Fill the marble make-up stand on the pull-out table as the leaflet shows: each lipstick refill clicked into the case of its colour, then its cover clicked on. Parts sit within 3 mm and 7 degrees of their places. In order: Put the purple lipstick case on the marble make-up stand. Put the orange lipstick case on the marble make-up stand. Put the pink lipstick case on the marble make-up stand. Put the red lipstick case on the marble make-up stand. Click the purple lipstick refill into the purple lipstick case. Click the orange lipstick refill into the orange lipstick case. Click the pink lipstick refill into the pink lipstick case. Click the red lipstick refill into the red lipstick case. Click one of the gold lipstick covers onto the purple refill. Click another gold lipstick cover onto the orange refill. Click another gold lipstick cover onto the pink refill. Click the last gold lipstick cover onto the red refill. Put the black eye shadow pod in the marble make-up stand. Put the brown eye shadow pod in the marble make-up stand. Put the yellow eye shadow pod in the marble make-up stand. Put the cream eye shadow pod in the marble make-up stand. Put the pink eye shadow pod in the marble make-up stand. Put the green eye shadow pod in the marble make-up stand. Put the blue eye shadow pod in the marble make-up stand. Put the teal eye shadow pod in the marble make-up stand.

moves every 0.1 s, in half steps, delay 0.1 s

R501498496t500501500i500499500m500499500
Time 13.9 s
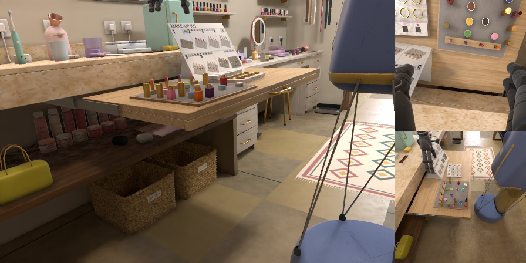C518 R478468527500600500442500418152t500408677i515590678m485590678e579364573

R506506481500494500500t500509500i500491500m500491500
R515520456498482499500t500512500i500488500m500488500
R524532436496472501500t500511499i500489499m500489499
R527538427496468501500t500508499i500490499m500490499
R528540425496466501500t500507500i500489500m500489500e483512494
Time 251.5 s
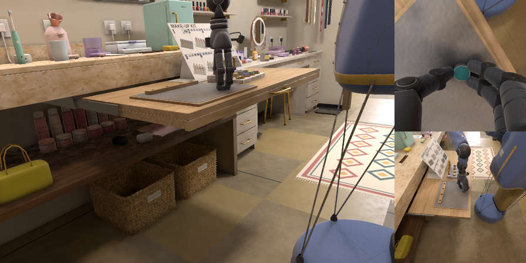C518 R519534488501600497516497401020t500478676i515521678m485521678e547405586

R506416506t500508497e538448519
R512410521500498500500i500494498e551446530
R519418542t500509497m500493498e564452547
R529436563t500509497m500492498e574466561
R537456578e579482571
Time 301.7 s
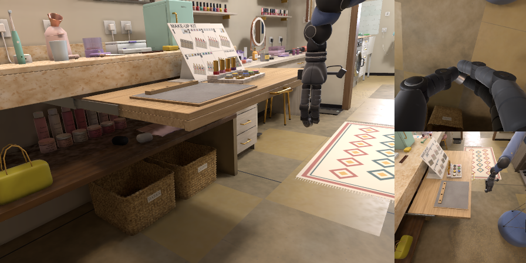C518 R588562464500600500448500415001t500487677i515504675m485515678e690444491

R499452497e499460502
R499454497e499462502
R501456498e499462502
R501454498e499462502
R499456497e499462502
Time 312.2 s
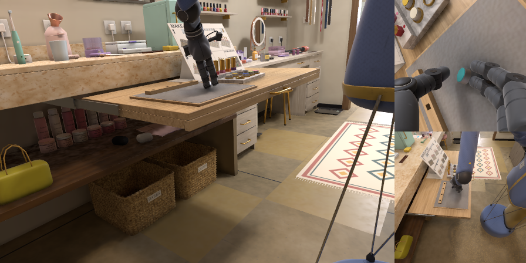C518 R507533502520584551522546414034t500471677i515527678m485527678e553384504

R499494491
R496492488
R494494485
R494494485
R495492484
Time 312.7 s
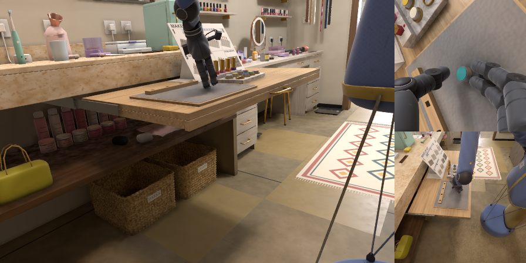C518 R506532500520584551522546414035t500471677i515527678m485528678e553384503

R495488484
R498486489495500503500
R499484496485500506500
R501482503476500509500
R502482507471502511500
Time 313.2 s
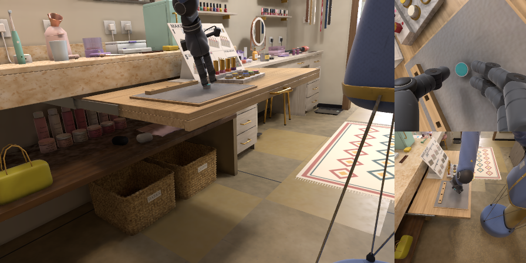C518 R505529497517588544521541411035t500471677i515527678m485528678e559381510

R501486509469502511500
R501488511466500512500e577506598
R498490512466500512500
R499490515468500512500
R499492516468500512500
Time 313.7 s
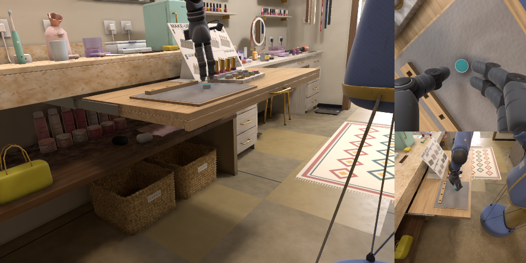C518 R505526500507599514518513402035t500471677i515527678m485528678e579383536

R499494515468500512500
R499496510476500509500
hold
hold
hold
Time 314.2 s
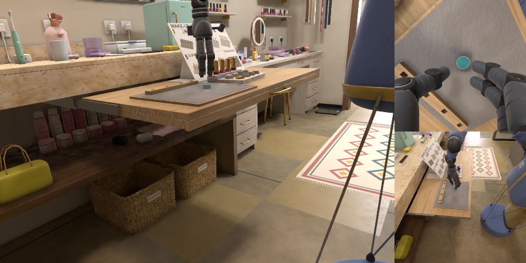C518 R504525502501600498517497402035t500471677i515527678m485528678e590388549

hold
hold
R507516498
R510534495
R508540494
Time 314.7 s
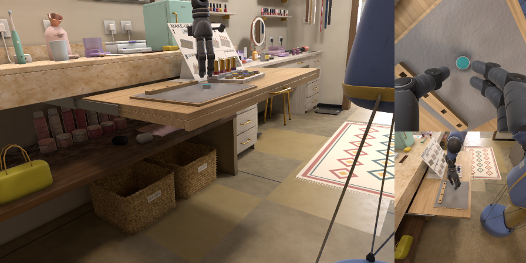C518 R505529502501600497517497402035t500471677i515527678m485528678e590391550

R505536497e489524507
R503528497e492518506
R501516498e494514504
R501506498e498512506
Re501506504
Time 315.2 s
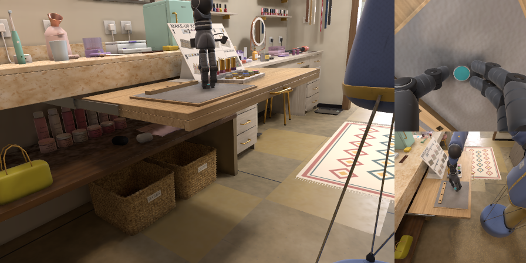C518 R506536502501600498517497402034t500471677i515527678m485528678e588395551

hold
hold
Rt500505500i500496500m500496500
Rt500506500m500495500
Ri500496500
Rt500506499i500496500m500495500
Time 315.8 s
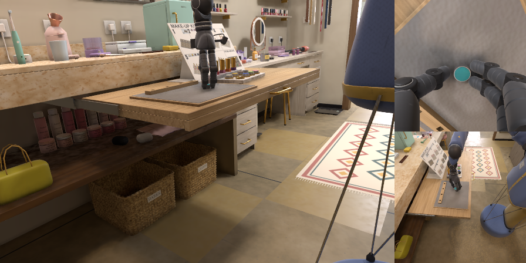C518 R506536502501600498517498402028t500474677i515524678m485525678e588394551

Rt500506499i500496500m500495500
Rt500506500i500496500m500495500
Rt500500499i500496500m500501500
Rt500503499i500499500m500498499
Rt500506498i500497499m500494498
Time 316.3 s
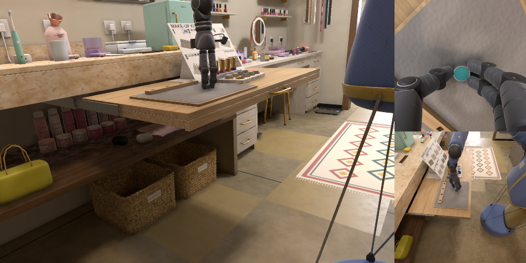C518 R506536502501600498517498402022t500477677i515521678m485523679e588395551

R499498497t500510497i500495498m500492498
hold
Rt500509497i500494498
Rm500492498
hold
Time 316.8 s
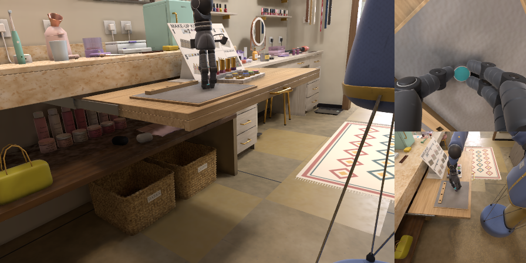C518 R506536502501600498517497402019t500479677i515520678m485521678e588395551

Rt500509497i500494498
hold
Rt500510497
Rm500492497
hold
hold
R499498496
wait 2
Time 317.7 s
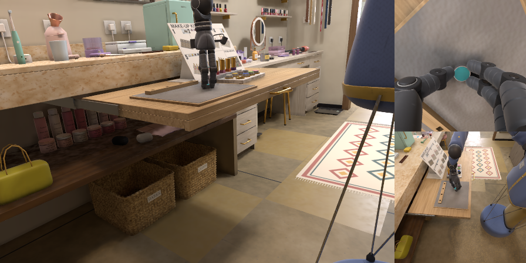C518 R506536502501600498517498402019t500479677i515520678m485521678e588395551

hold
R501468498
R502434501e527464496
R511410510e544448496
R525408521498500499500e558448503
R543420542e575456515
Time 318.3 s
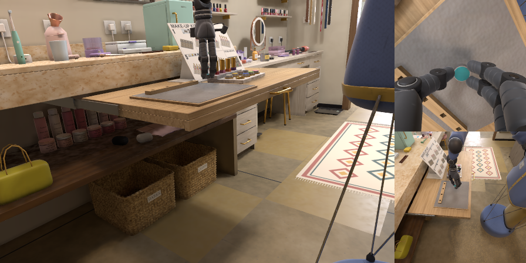C518 R508522504500600498517498402019t500479677i515520678m485521678e598384550

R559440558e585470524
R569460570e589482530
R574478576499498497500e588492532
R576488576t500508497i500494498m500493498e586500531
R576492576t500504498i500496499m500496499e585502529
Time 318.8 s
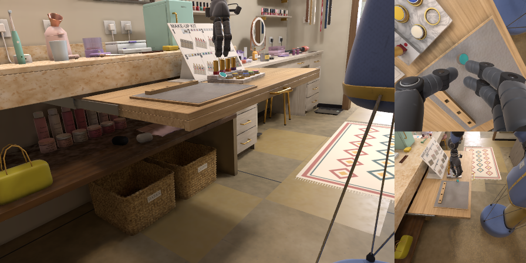C518 R525510522500600496518496402005t500487674i515515676m485514676e623379559

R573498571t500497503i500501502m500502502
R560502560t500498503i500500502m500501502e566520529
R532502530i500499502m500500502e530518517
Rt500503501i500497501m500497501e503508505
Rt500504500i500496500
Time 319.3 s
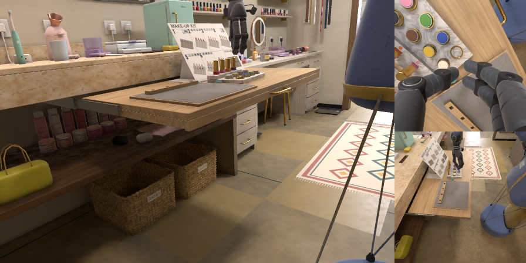C518 R539510537500600495518495402005t500487676i515514678m485514678e637381564

R497496497500498500500t500494500i500505500m500504500
R479490499500488500500t500484500i500514500m500514500
R456486498502476501500t500483500i500515500m500515500
R434496495503468499500
R428514495503466499500
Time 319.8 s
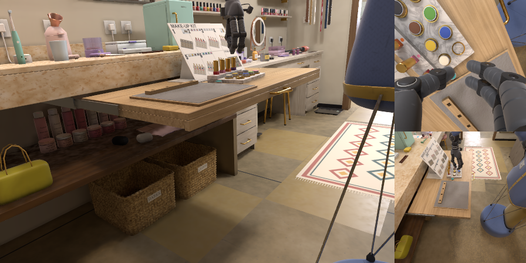C518 R533509537501600496530496405028t500474676i515524678m485524678e628380561

R436534495502464501500e427512484
R451548496502464501500e437524493
R467560497502464501500e452552516
R480566497501464503500e464562524
R491560497501470503500e475548517
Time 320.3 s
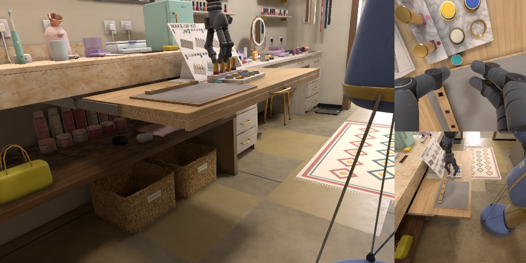C518 R518523536503600498563496423033t500471676i515527678m485527678e612388561

R497544497502480501500
R499520496502490501500
hold
hold
R501498498
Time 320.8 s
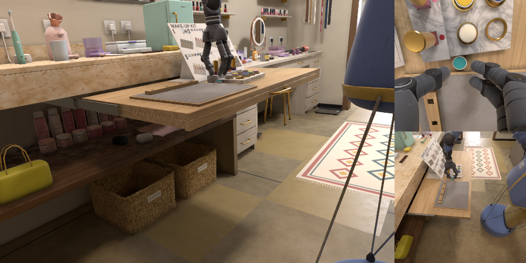C518 R518529536503600499570497429033t500471676i515527678m485527678e610391561

Rm500497501
Rm500492498
hold
Rm500492498
Rm500492497
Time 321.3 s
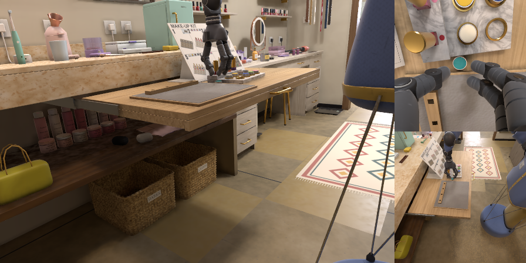C518 R518529536503600499570497429030t500471676i515527678m485520676e610392561

Rm500493497
Rm500493497
Rm500493497
Rm500493497
Rm500493497
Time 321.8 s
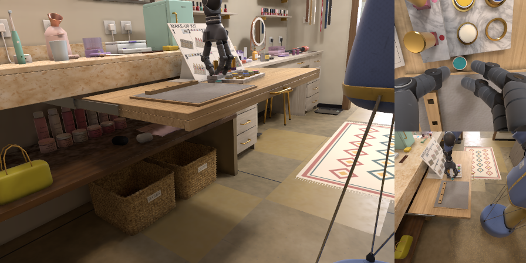C518 R518529536503600499570497429025t500471676i515527678m485510672e610392561

Rm500493496
Rm500493496
Rm500493496
R499500497m500493496
R499510496m500494496
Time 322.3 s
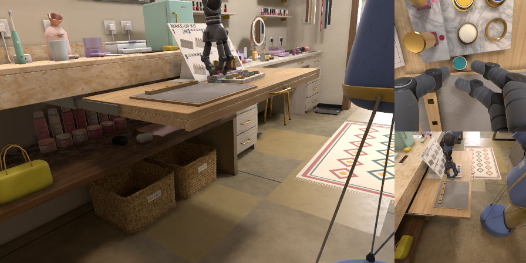C518 R517530536503600499570497429019t500471676i515527678m485499666e610392561

R499520496m500494496
R499528497m500494496
R498530499
R501524498
R501516496m500499500
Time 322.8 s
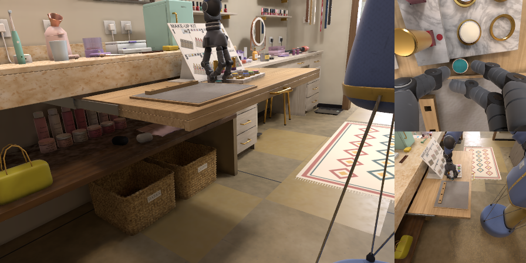C518 R517537536503600499570497429015t500472676i515527678m485492662e607397563

R501508496
hold
hold
hold
hold
R501500498e502520511
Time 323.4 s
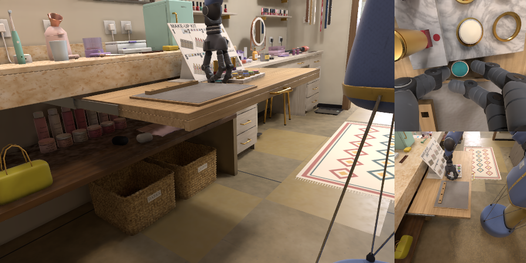C518 R517538536503600499570497429015t500472676i515527678m485491662e607398563

hold
hold
hold
Rt500498501i500497501
Rt500503502
Ri500497501
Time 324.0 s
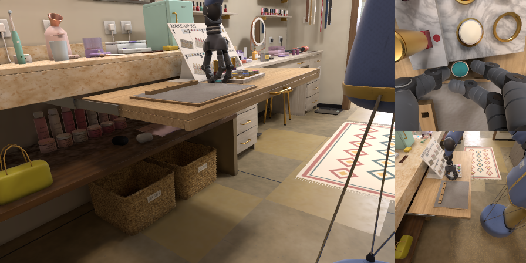C518 R517538536503600499570497429013t500472677i515525679m485491662e608399564

Ri500495500
Ri500495499
Ri500494499
Ri500494499
hold
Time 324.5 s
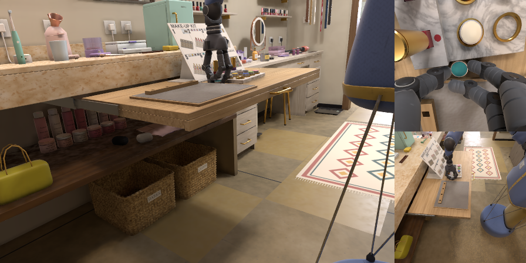C518 R517538536502600499570498429010t500473678i515520679m485491662e608399564

Ri500495499
Ri500494499
hold
Ri500493498
Ri500492498
R501500498
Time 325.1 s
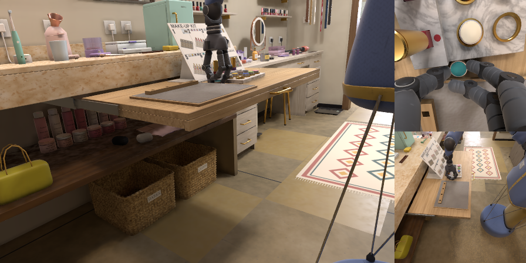C518 R517538536502600499570498429010t500473678i515518679m485491662e608399564

R499498497
R499494497
R499490496i500494498
R499484496i500495498
R499478496i500496498
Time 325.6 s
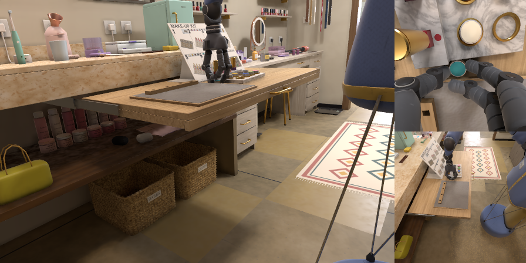C518 R517537536503600499570497429010t500471679i515517679m485491662e608398564

R497474495
R497470495i500497498
R499468496
R501468496
R501474498
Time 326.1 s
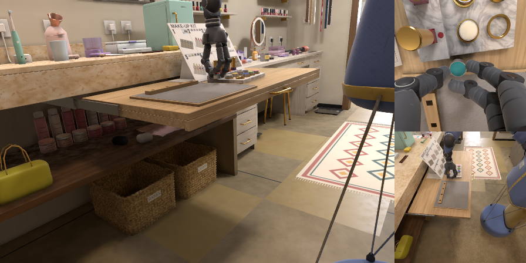C518 R517529535503600499570497429011t500472679i515518678m485491662e610394563

R499482497
R499490497
hold
R501496498
hold
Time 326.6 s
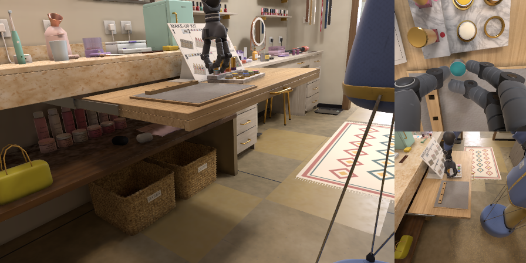C518 R517527535503600499570497429011t500472679i515518678m485491662e610393563

hold
R507498498502506501500e506500502
R517498499502518501500e518502508
R528496499501528503500e528508516
R532496500501532503500e532512519
R532498500502532501500e530510517
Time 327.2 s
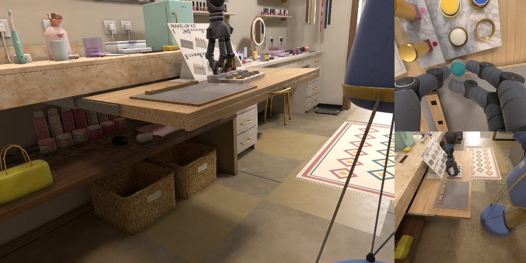C518 R522527536501600500556499417011t500472679i515518678m485491662e616393565

R532498500502532501500e529510514
R530496500502534501500e529510514
R530496498502534501500e527510513
R530496498502534501500e527510513
R530496500503532499500e525508513
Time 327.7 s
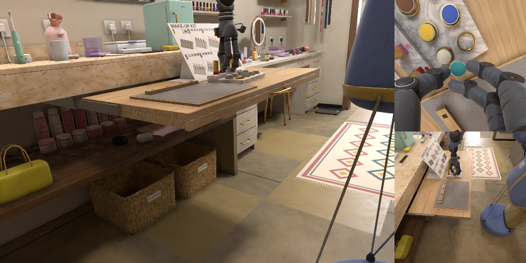C518 R531526537500600501524501403011t500472679i515518678m485491662e624395568

R531498502503532499500e525508513
R532502500503534499500e523510512
R530506500502530501500e523512512
R528512499502524501500
R522518499501516498500
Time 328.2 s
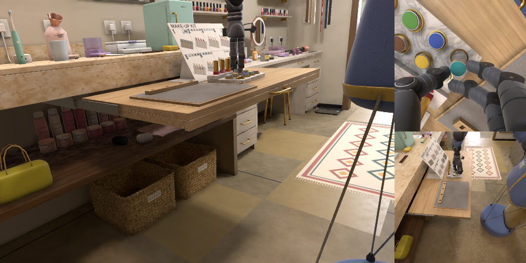C518 R539529537501600503497503400011t500472679i515518678m485491662e631397571

R509518499501506498500
R501512498
hold
hold
Ri500501501
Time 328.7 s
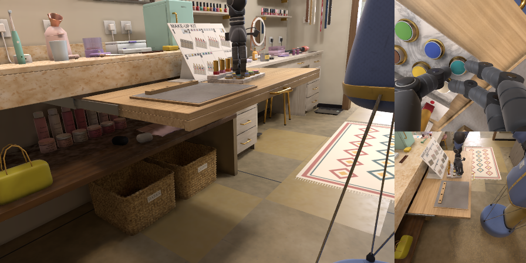C518 R540531538501600503496503400007t500474678i515515677m485491662e630399572

Rt500505498i500504501m500506505
R499478497t500497498i500512501m500535515
R499448497m500531514
R499420496m500528510e526458486
R499404491e526448479
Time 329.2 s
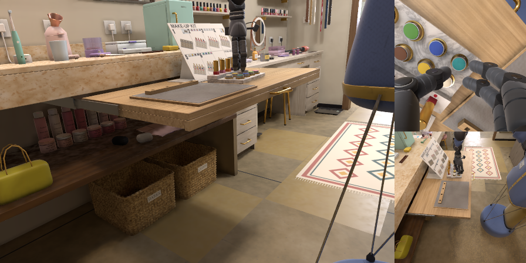C518 R540522538501600503496503400029t500472676i515526678m485521676e633393570

R489408477500500500500e510452476
R477426461e487460475
R464446439e462470475
R454464419e440478471
R449472407e431480468
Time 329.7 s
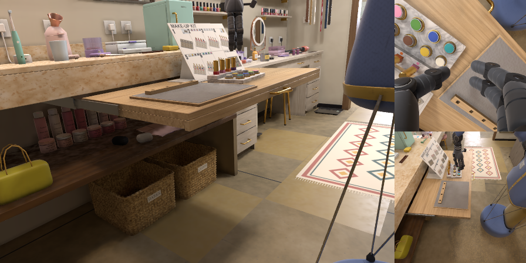C518 R533504525501600503496503400033t500471676i515527678m485527678e627382562

R450474405e429482465
R451474407e431486466
R452476412e436488466
R459480427e448492472
R472486446e465496480
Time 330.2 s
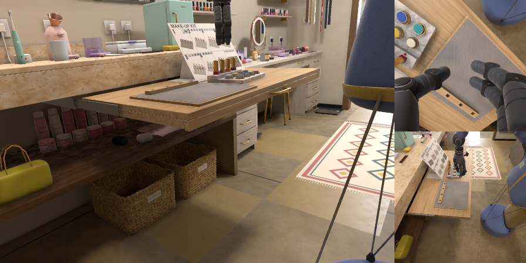C518 R520498500501600504496504400034t500471676i515527678m485527678e609377551

R485492470
R494496485
hold
R501498498
hold
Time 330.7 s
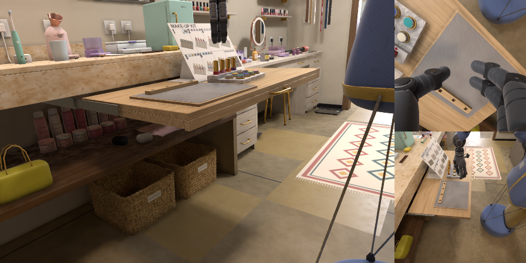C518 R518497498501600503496503400034t500471676i515527678m485527678e606376550

hold
hold
hold
hold
hold
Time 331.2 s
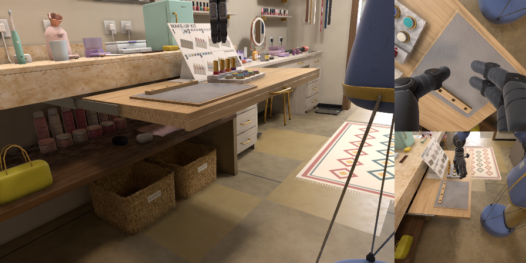C518 R518497498501600503496503400034t500471676i515527678m485527678e606376550

hold
hold
hold
hold
hold
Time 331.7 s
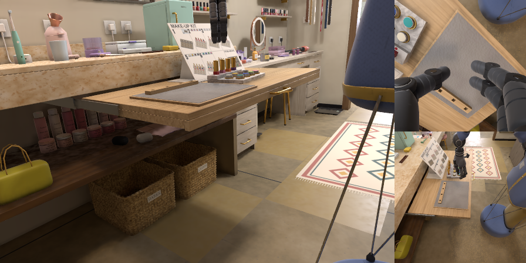C518 R518497498501600503496503400034t500471676i515527678m485527678e606376550

done
